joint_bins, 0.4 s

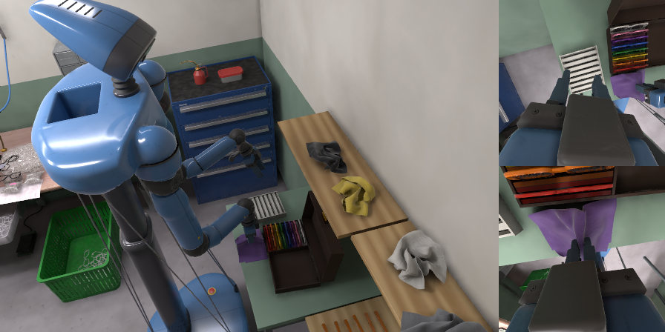R joints -42 0 79 0 -79 43, 335 13 71, 0 0 -100, -2 -100 0, 11. L joints 15 -6 114 16 -89 -38, 464 254 251, 38 -18 -91, -43 -90 0, 44. Torso joints 841. Base. Camera 201 -1064 1463, 12 75 -66, 97 -24 -9

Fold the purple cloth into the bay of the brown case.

128 123 155 128 106 128 17 128 128 128 128 128 128 120 128 128 128 128
